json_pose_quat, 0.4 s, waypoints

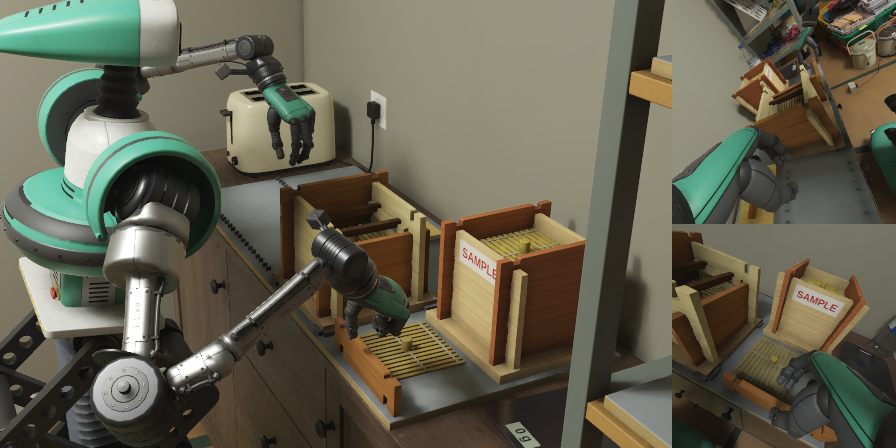R 341 -329 108, -8 34 -94, 100 4 -7, 32, tips 15 24 124, 24 71 125, 6 71 125, -10 40 66, -22 39 59. L 414 152 228, -1 0 -100, -37 93 0, 27, tips 15 -26 125, 24 -67 126, 6 -68 126, -10 -40 66, -21 -39 59. Base. Camera -234 -1419 842, 39 82 -41, 90 -43 0
{"right": {"position": [0.341, -0.329, 0.108], "rotation": [0.151, -0.687, -0.705, -0.094], "gripper": 0.032, "thumb": [0.015, 0.024, 0.124], "index": [0.024, 0.071, 0.125], "middle": [0.006, 0.071, 0.125], "ring": [-0.010, 0.040, 0.066], "little": [-0.022, 0.039, 0.059]}, "left": {"position": [0.414, 0.152, 0.228], "rotation": [0.004, 0.186, -0.983, -0.001], "gripper": 0.027, "thumb": [0.015, -0.026, 0.125], "index": [0.024, -0.067, 0.126], "middle": [0.006, -0.068, 0.126], "ring": [-0.010, -0.040, 0.066], "little": [-0.021, -0.039, 0.059]}, "base": [0.000, 0.000, 0.000]}

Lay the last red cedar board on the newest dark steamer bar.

{"right": {"position": [0.341, -0.329, 0.093], "rotation": [0.155, -0.699, -0.691, -0.096], "thumb": [0.015, 0.026, 0.124], "index": [0.024, 0.070, 0.125], "middle": [0.006, 0.070, 0.125], "ring": [-0.010, 0.040, 0.065], "little": [-0.021, 0.039, 0.059]}, "left": {"thumb": [0.015, -0.025, 0.125], "index": [0.023, -0.067, 0.126], "middle": [0.006, -0.068, 0.125]}}
